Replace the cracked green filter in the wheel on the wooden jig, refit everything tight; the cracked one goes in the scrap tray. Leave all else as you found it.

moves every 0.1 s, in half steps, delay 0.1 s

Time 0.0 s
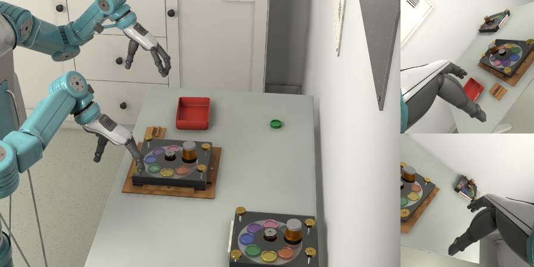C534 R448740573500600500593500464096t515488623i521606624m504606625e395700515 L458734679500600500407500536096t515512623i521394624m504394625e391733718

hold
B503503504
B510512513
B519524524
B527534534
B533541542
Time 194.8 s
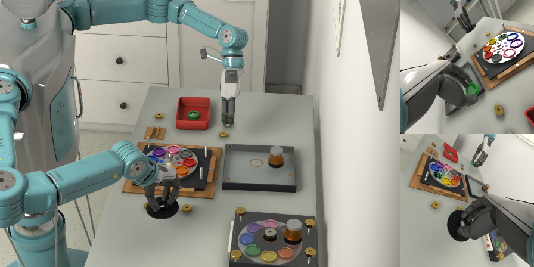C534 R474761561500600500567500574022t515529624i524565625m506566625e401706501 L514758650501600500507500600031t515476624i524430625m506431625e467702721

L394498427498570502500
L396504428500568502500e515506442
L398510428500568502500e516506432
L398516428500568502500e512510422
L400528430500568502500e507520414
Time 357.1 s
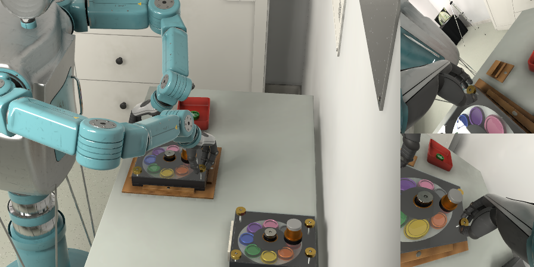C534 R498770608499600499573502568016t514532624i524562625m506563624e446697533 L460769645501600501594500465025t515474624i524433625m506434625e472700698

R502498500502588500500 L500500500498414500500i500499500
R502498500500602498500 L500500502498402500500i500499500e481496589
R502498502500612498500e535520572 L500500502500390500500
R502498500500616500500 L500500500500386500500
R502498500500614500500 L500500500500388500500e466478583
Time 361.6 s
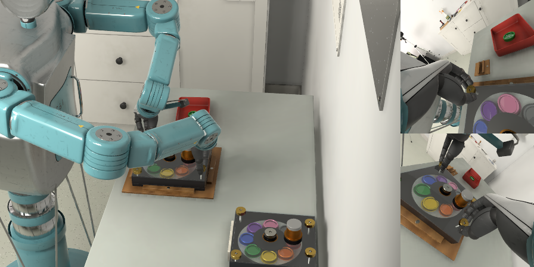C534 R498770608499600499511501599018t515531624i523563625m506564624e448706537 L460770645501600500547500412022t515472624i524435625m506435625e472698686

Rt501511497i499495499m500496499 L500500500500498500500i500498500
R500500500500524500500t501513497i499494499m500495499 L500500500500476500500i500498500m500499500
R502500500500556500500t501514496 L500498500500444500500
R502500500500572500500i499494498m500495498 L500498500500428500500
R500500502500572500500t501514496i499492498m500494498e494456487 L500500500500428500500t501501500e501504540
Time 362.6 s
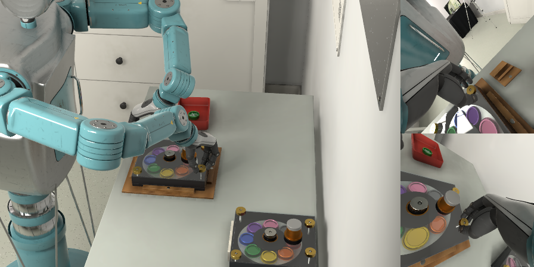C534 R498770608499600499583501555016t514532624i524562625m507563625e446698533 L459769645501600501598499481028t515475624i524432625m506432625e472700700

R502500500500598498500t502509498 L500500502500402500500e484496583
R504500499500610498500m500497499e532524564 L502500502500392500500
R504500499500616498500t501511497m500496499 L502500502498386500500
R502500500500616500500e534522590 L500500500498386500500e465480587
R502500498500608500500m500497499 L500500500498396500500
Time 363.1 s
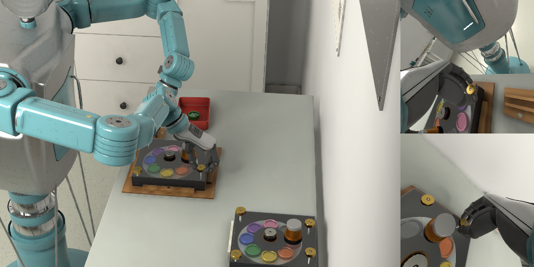C534 R498770608499600501594501466016t515531624i523562625m506562625e452704546 L460769645500600501573499568028t515475624i524432625m506432625e467699721

R502500498500596500500t503511497 L500500500500406500500
R502500498498582500500 L500500500500418500500e483454524
R502500498498572500500e510498561 L498498498498430502500e486476520
R502500498500568500500e509482557 L498498498498434502500e482526531
R502500500500570500500e507478558 L498500500500432500500
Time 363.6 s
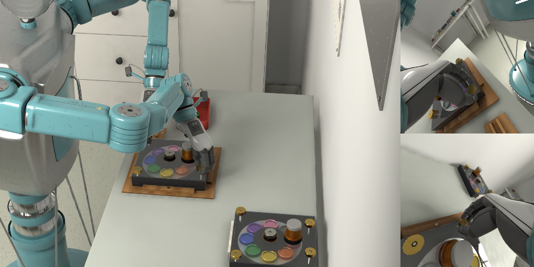C534 R498770608500600501543501410016t515531624i523562625m506562625e457709565 L459769645499600501507499600028t515475624i524432625m506432625e461690733

R502500500500572500500 L502502500500426498500t500499500m500499500
R502500498500572500500e501504552 L504502498498426498500t500495499i499502500m500501500
R500500498500562500500t502507498i500497499m500498499 L504500498498436500500t500497500i500503500m500503500
R500500498500536500500t500502500i500499500m500499500 L504500499498462500500t500496500i500505500m500504500
R502500498500502500500t500499500i500501500m500501500 L502500500500496500500t500497500i500505500m500504500
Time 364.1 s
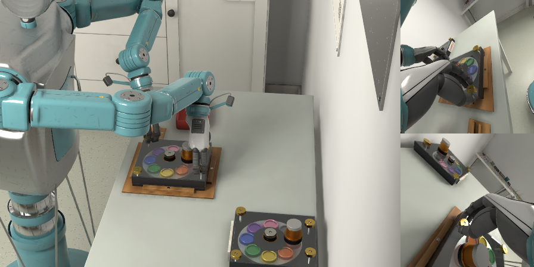C534 R498770608501600501486501401017t515531624i524562625m506563625e457708578 L459770645499600500450499586023t515472624i524434625m506434625e458704737

R502498500500466500500t500499500i500502500m500502500 L500500500500532500500t500499500i500501500m500500501
R502498500500442500500t501498500i500502500m500502500 L498502500500558500500t500494498i499503499m500502499
R500498500500430500500t501498500i500503500m500502500 L500500500500570500500t501490497i499504498m500504498
R500498500500428500500t500497500i500503500m500503500e502476449 L500500500500572500500t500489497i499505498m500505498
R498500498500430500500m500502500 L502498500500570500500i499505498m500505498
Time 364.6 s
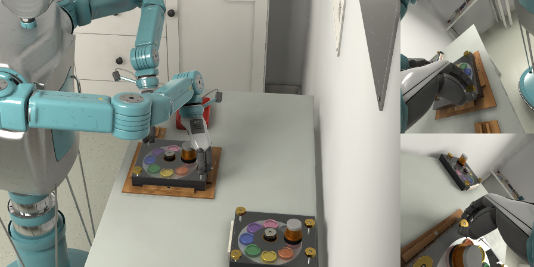C534 R498769608500600501525501403023t515527625i524565625m506565625e458706572 L459770645499600501486499599017t516468623i523437625m506436625e458698737

R500500500500432502500 L502498498500568500500t500489497i499506499m500506498e514492480
R500500500500428502500i500501500m500501500 L502498498500574500500
R500500500500422500500i500501500 L500498500500582500500t499487496i499507498m500506498
R500502500500408500500i500501500e485472429 L500500498500594500500i499508498m500507498
R500500500500396500500m501501500 L500500498500606500500
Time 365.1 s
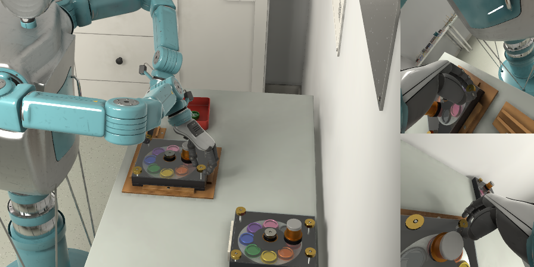C534 R498770608500600500581500441027t515526625i524567625m506568625e456700558 L460770645500600501551499586016t517468624i523437625m506436625e462697731

R500500500502388502500e469474413 L498498498500616502500
R500500498502386502500 L498498500500618502500
R500498498502392500500e467478434 L498498500500612500500e524506406
R500500500500402500500 L498498500502600500500
R502500500500416500500 L498498500502586500500t498487496i499506498
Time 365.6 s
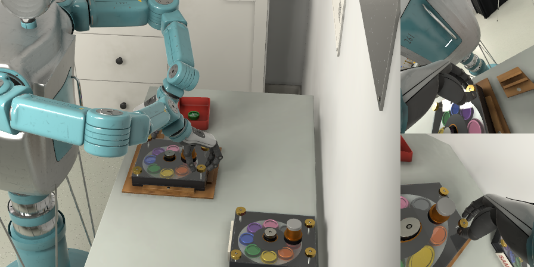C534 R498770608499600499594501535028t515525625i524568625m507568625e449694539 L460770645500600500600500505016t517468624i523438625m507437625e470702710

R502500500502430502500e494466497 L498498500502572500500e507494441
R502498500502438502500 L498498500502564500500t497488496m499506497e505480447
R502496500502444498500 L498498502502558498500
R502500500500446498500e498542488 L498498502502556500500
R500500502500446500500t500502499i500498500m500498500e496578482 L498498500502556500500
